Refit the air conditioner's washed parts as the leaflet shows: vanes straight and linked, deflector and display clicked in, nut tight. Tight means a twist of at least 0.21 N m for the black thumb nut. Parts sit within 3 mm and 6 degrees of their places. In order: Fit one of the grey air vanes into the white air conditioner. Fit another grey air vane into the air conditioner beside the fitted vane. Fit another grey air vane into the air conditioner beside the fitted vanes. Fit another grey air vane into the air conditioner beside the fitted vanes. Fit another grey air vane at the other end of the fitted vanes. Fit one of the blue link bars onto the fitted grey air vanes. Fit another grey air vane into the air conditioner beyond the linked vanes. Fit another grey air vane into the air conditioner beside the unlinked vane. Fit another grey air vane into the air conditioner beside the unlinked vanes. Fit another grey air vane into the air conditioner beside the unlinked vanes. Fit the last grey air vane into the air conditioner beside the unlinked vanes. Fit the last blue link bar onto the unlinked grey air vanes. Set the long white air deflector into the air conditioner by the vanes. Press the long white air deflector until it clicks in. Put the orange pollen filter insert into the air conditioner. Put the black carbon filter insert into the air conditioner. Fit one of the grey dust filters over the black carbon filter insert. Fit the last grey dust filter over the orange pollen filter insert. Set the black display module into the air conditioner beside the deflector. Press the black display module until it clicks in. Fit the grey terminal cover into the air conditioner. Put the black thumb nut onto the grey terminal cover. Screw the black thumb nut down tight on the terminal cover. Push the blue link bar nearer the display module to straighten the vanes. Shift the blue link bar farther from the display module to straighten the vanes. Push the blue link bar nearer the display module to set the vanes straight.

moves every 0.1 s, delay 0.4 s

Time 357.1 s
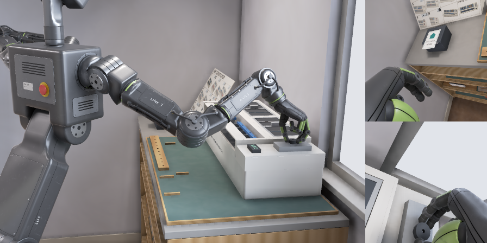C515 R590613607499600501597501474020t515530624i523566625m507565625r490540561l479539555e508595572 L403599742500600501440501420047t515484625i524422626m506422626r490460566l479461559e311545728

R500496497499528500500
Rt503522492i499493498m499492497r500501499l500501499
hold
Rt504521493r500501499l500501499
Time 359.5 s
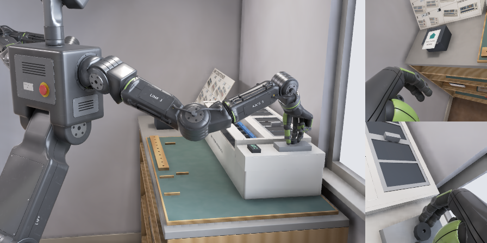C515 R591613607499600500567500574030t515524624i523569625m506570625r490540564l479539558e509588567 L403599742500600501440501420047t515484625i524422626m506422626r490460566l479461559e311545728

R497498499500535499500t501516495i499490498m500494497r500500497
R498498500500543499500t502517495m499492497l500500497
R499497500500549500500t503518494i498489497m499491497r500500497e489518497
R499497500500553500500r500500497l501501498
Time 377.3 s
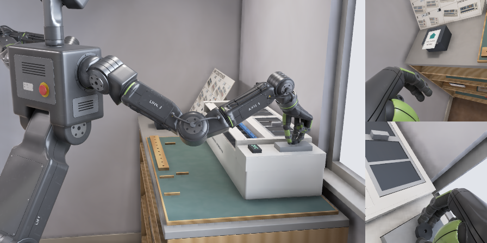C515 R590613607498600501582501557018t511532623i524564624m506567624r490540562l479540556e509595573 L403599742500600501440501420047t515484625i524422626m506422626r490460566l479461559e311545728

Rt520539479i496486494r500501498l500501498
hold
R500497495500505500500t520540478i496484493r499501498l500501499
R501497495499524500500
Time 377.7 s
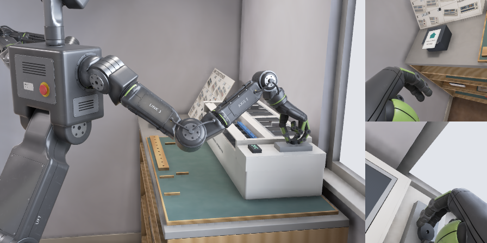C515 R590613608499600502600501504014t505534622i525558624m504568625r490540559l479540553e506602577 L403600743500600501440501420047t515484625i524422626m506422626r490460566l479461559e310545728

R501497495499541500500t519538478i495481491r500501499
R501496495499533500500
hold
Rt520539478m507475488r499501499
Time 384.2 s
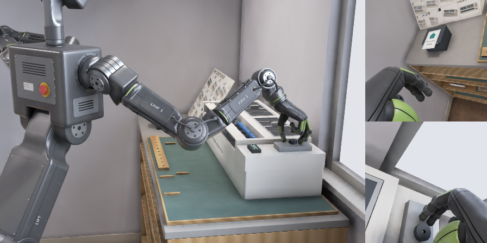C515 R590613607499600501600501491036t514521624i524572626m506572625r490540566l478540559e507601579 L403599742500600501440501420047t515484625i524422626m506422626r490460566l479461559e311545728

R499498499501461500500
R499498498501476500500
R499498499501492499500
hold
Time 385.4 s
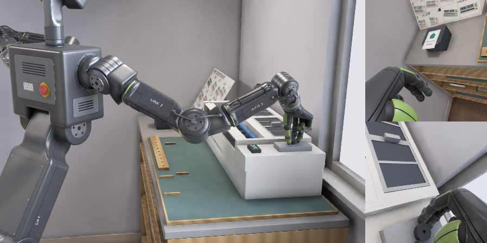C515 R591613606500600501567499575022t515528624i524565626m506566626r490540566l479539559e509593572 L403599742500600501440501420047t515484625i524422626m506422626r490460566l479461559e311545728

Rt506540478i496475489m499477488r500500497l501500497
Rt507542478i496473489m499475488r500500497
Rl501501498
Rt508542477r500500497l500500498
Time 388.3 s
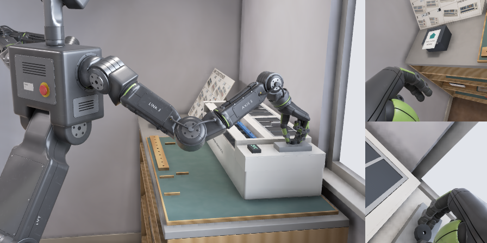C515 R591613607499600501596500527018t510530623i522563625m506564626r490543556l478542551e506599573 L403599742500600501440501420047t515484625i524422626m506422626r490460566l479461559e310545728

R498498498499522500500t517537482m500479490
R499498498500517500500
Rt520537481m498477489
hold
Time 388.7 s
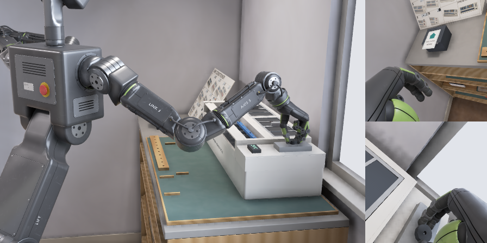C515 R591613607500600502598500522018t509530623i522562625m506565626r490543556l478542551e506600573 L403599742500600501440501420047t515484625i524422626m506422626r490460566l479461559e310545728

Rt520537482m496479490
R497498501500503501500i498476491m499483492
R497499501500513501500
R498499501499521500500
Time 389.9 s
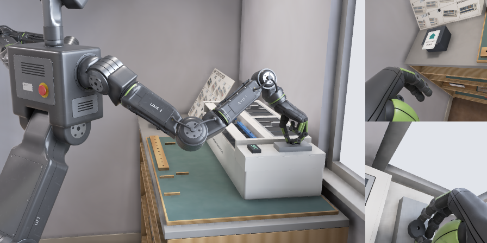C515 R590613604499600500598501479010t516533623i526566627m506550620r490543556l478542551e507600578 L403599742500600502440501420047t515484625i524422626m506422626r490460566l479461559e311545728

Rt502496500i500505500m500504500
Rt502488500i500510499m501520503r500500503l501498502
Rt502487501i500506499m501525505r500499504l501497503
Rt500493501i499501499m502529506r500498507l500498505
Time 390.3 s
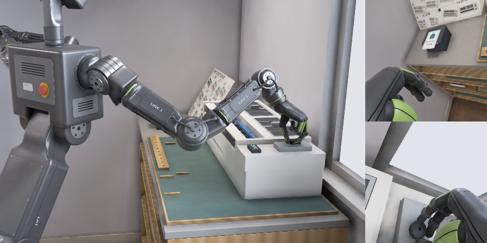C515 R590613604499600500598501479012t514532623i525567627m505551620r490543556l478542551e507600578 L403599742500600502440501420047t515484625i524422626m506422626r490460566l479461559e310545728

Rt500499501m502517504
Rm500501501r500500503l500500502
Ri500499500m499494500r500500502l501500502
Rm499494500r500500502
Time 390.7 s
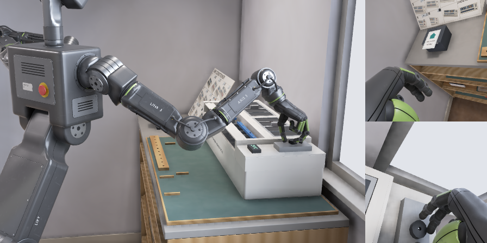C515 R590612605499600501598501480034t516521624i524576626m505564622r490542559l479540553e508600578 L403599742500600501440501420047t515484625i524422626m506422626r490460566l479461559e310545728

Rl500500502
Rr500500501l500500502
hold
hold
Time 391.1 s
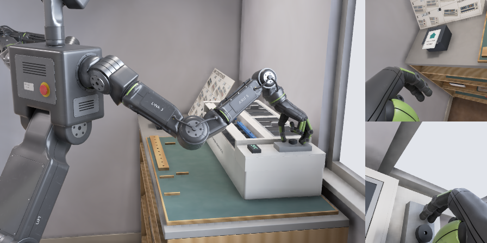C515 R591613607499600501598501480041t516520625i524574626m507578625r490541563l478539556e508600579 L403600743500600501440501420047t515484625i524422626m506422626r490460566l479461559e310545728

hold
hold
R498498500500483500500
R498498500500465500500
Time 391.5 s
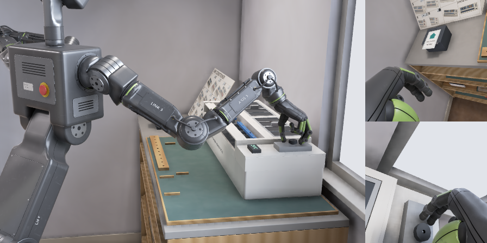C515 R591613607499600501598501480039t516520625i524573626m506574625r490541566l479539559e508600579 L403599742500600501440501420047t515484625i524422626m506422626r490460566l479461559e311545728

R498497499501459500500
R499498499501462500500
R499498499501476499500
R499498500
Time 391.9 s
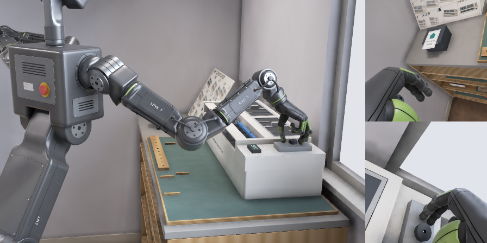C515 R590613607499600501600501498039t516520625i524573626m506574625r490541566l479539559e507600577 L403599742500600501440501420047t515484625i524422626m506422626r490460566l479461559e311545728

hold
R499498500500500500500
hold
R498498499
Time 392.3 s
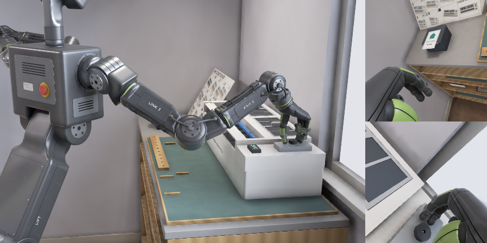C515 R590613606499600501591500541039t516520625i524573626m506574625r490541566l479539559e507598572 L403599742500600501440501420047t515484625i524422626m506422626r490460566l479461559e311545728

R498498499500502500500
R498499500500512500500
R499499501500520500500
R499498500500515499500
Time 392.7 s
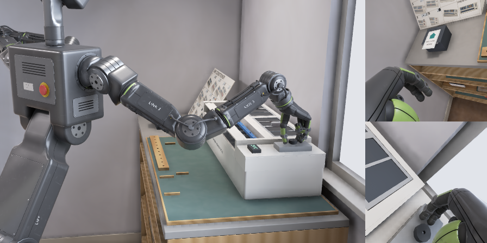C515 R591613607499600501591501541039t516520625i524573626m506574625r490541566l479539559e507597572 L403599742500600501440501420047t515484625i524422626m506422626r490460566l479461559e311545728

hold
hold
hold
R499499500500511500500
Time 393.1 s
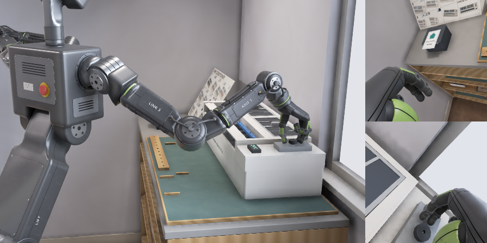C515 R591613607499600502597501524039t516520625i524573626m506574625r490541566l479539559e506599573 L403599742500600501440501420047t515484625i524422626m506422626r490460566l479461559e311545728

R499499501500521500500
R499498501500516500500
hold
hold
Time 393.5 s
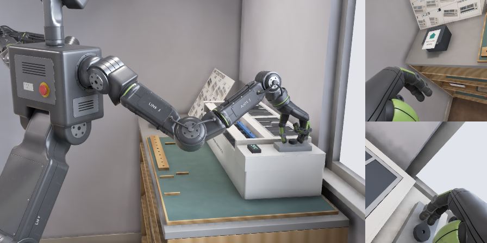C515 R591613606499600501598500520039t516520625i524573626m506574625r490541566l479539559e506599573 L403599742500600501440501420047t515484625i524422626m506422626r490460566l479461559e311545728

R498499499
R498497499
R498489500
R497480502
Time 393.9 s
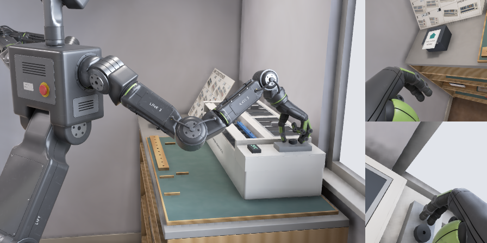C515 R591613607499600502600501501039t516520625i524573626m506574625r490541566l479539559e507600575 L403599742500600501440501420047t515484625i524422626m506422626r490460566l479461559e311545728

R489475512500499502500
R480475523500498505500t499501500i500499500m500499500
R473481531499498507500
R469490536499497508500
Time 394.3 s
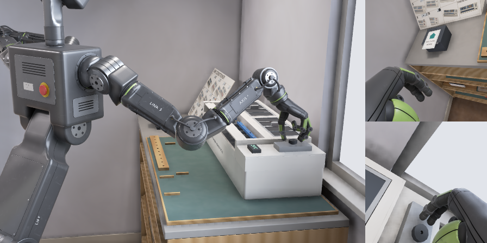C515 R590610607499600501600501501039t516520625i524573626m506574625r490541566l479539559e507599575 L403599742500600501440501420047t515484625i524422626m506422626r490460566l479461559e311545728

R467496538500496509500
R467499539500496509500
R468502539500496508500e504497514
R468505538500496509500e505492505
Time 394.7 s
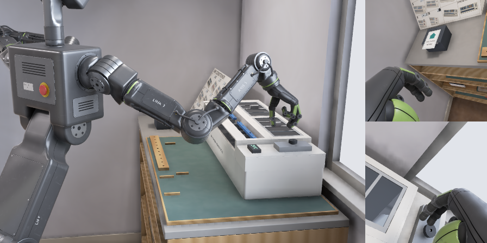C515 R581601617492600500600508504037t515521625i524573626m506573625r490541566l479539559e511595579 L403599742500600501440501420047t515484625i524422626m506422626r490460566l479461559e311545728

R468509536500497509500e505490503
R471514533500497508500e504492503
R479516524500498506500e503494500
R487516514e501498497
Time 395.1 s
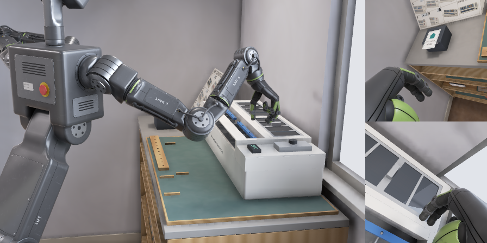C515 R567602635479598499597521510037t515521625i524572626m506573625r490541566l479539559e512595587 L403599742500600501440501420047t515484625i524422626m506422626r490460566l479461559e311545728

R494509506e500499497
R498502501501499501500
R499499499
R499499499500500500500
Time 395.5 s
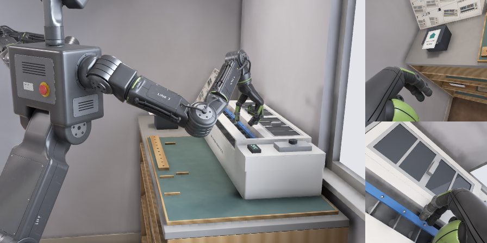C515 R555608647469595496594531513037t515521625i524572626m506573625r490541566l479539559e514592588 L403600742500600501440501420047t515484625i524422626m506422626r490460566l479461559e311545728

hold
R500503501
R500506502e500499498
R500508502e501497496
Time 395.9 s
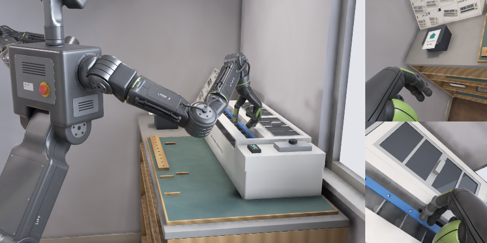C515 R555610648469595497594532514037t515521625i524572626m506573625r490541566l479539559e514592587 L403599742500600501440501420047t515484625i524422626m506422626r490460566l479461559e311545728

R500507501e501497496
R498504500e501496496
R495500499i500501500e501495495
R493500499499500500500e501495495
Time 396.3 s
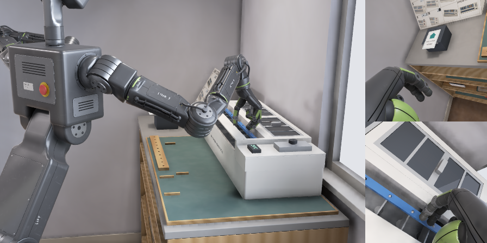C515 R555612649469595496594531514037t515521625i524572626m506573625r490541566l479539559e514592587 L403599742500600501440501420047t515484625i524422626m506422626r490460566l479461559e311545728

R493500498e500497495
R493500498e500498496
R494500498i500501500
R495500498
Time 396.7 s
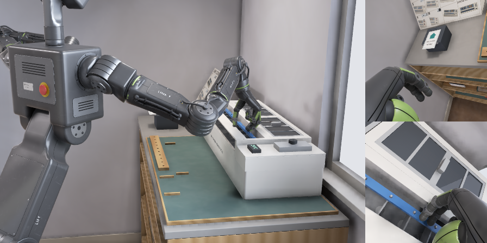C515 R554613649469595497594531514037t515521625i523572625m506573625r490541566l479539559e514590584 L403599742500600501440501420047t515484625i524422626m506422626r490460566l479461559e311545728

R496498499i501501501e501495497
R496495499e502492496
R497492499e503490497
R498485501e504489500
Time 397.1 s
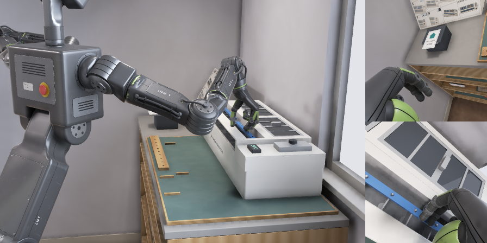C515 R552613649470595496594531514037t515521625i523572625m506573625r490541566l479539559e515588582 L403599742500600501440501420047t515484625i524422626m506422626r490460566l479461559e311545728

R499478505i499499499e506486506
R497478520e508487520
R495482537e509488535
R495487548e507492544
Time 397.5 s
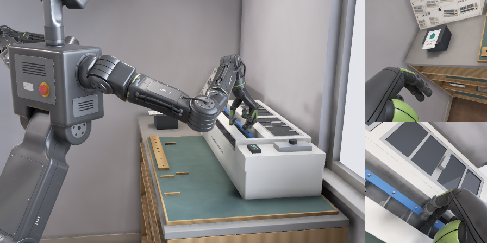C515 R551611649469595496594531514037t515521625i524573626m506573625r490541566l479539559e515585581 L403599742500600501440501420047t515484625i524422626m506422626r490460566l479461559e311545728

R495492551501501500500e504495548
R494496550
R494497549
R494499549
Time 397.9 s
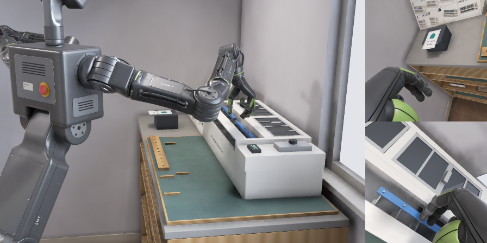C515 R550603660469595496594531514037t515521625i523572625m506573625r490541566l479539559e518580589 L403599742500600501440501420047t515484625i524422626m506422626r490460566l479461559e311545728

R494501550
R495503551
R495505550
R495509548
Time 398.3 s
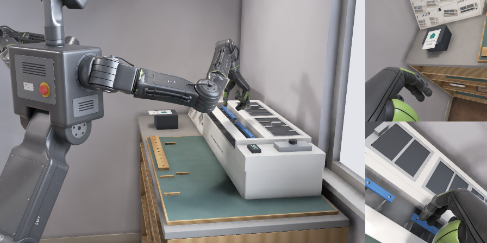C515 R548601683468595496594532513037t515521625i523572625m506573625r490541566l479539559e519578611 L403599742500600501440501420047t515484625i524422626m506422626r490460566l479461559e310545728

R496512544
R497514532
R498514519
R500508507501500499500
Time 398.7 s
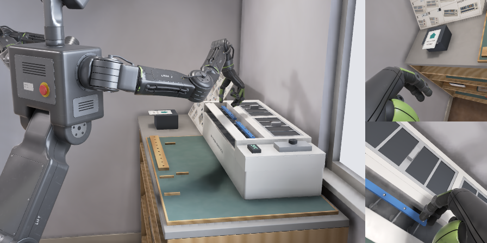C515 R545603705468595496594532513037t515521625i523572625m506573625r490541566l479539559e513574632 L403599743500600501440501420047t515484625i524422626m506422626r490460566l479461559e310545728

R500502500
R500500498
hold
hold
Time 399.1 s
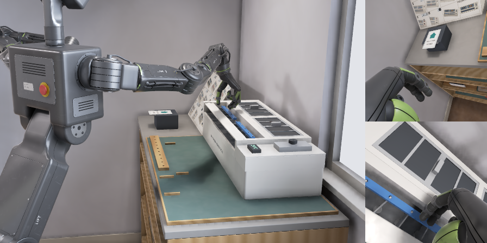C515 R544609718468595496594532513037t515521625i523572625m506573625r490541566l479539559e504570647 L403600743500600501440501420047t515484625i524422626m506422626r490460566l479461559e310545728

hold
hold
hold
R501500498
hold
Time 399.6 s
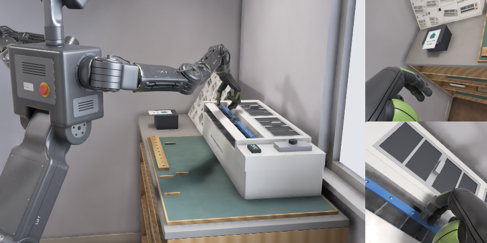C515 R544610718469595496594532514037t515521625i523572625m506573625r490541566l479539559e504571647 L403599743500600501440501420047t515484625i524422626m506422626r490460566l479461559e310545728

R500499498
hold
hold
R499503499
R500506499
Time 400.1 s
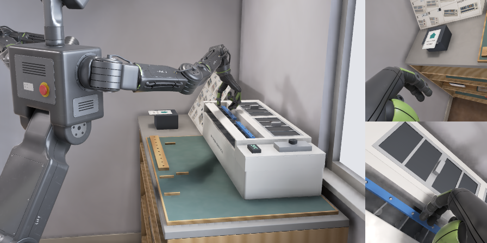C515 R544610718469595497594532514037t515521625i523572625m506573625r490541566l479539559e504571647 L403599743500600501440501420047t515484625i524422626m506422626r490460566l479461559e310545728

R500508500500499500500
R500507500
R497504499
R495500498
R494500497
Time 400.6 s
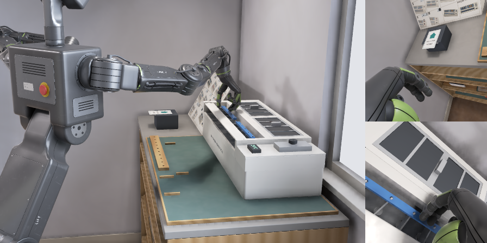C515 R544612718469595496594532514037t515521625i523572625m506573625r490541566l479539559e504571647 L403599743500600501440501420047t515484625i524422626m506422626r490460566l479461559e310545728

R494500497i501501501
R494500497
R495501497
R496500497i500501500
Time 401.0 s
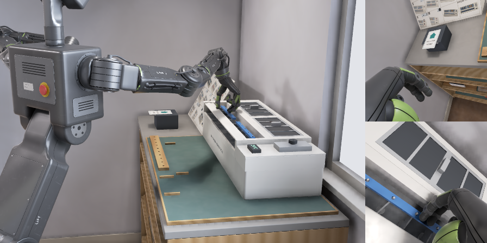C515 R543613719469595496594531514037t515521625i523572625m506573625r490541566l479539559e504573647 L403599743500600501440501420047t515484625i524422626m506422626r490460566l479461559e310545728

R496499498
R497496498
R498491498
R499484497
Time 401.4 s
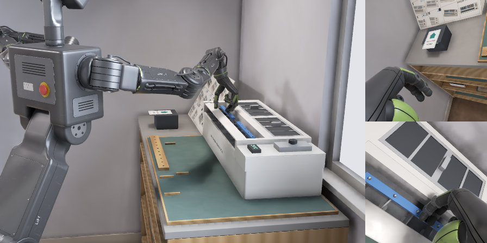C515 R541613718469595497594531514037t515521625i524572626m506573625r490541566l479539559e505574646 L403599743500600501440501420047t515484625i524422626m506422626r490460566l479461559e310545728

R496478494500499499500
R488473485500494497500e512497484
R480473475501489496500
R476476468501486495500
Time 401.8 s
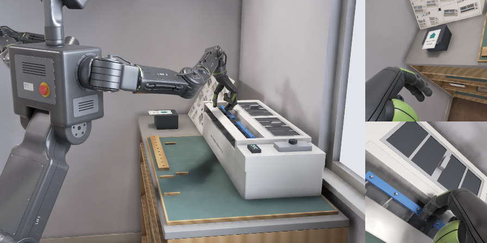C515 R540611718469595496594531514037t515521625i524573626m506573625r490541566l479539559e505574645 L403600743500600501440501420047t515484625i524422626m506422626r490460566l479461559e310545728

R473478464502484495500
R472481463502483495500e517500458
R471482462502483494500e518488453
R470484462503483495500e516481451
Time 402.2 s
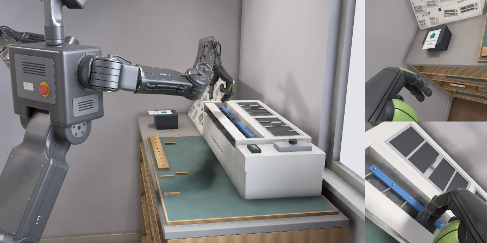C515 R534600711475597494593526525037t515521625i524573626m506573625r490541566l479539559e510574638 L403600743500600501440501420047t515484625i524422626m506422626r490460566l479461559e310545728

R470486461503483496500e511486454
R470488461503483496500e506494458
R469489461504483496500
R469492461504483496500
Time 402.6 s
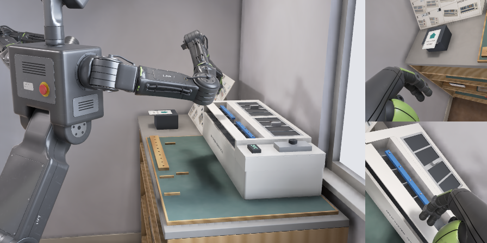C515 R524592697485599493588516546037t515521625i524573626m506573625r490541566l479539559e517574619 L403599742500600501440501420047t515484625i524422626m506422626r490460566l479461559e310545728

R471496462504484496500
R477502469503488498500
R484508479502493499500
R492507490
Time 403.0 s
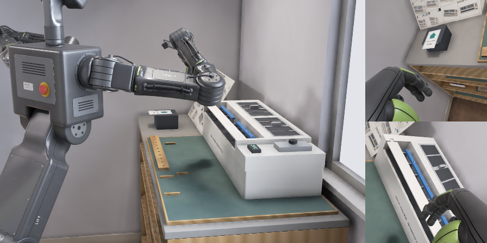C515 R512587680495600496574506567037t515521625i524573626m506573625r490541566l479539559e521570600 L403599742500600501440501420047t515484625i524422626m506422626r490460566l479461559e310545728

hold
hold
hold
R505494502500501501500
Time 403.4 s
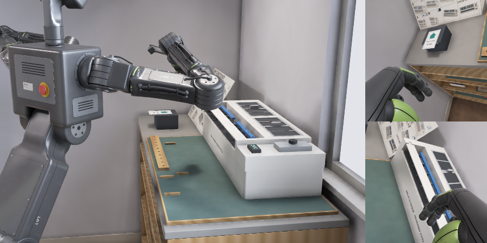C515 R502589667500600501561499579037t515521625i524573626m506573625r490541566l479539559e520569584 L403599742500600501440501420047t515484625i524422626m506422626r490460566l479461559e311545728

R512490505499503501500
R521494510497508502500
R529502515496513503500
R533507518496516504500
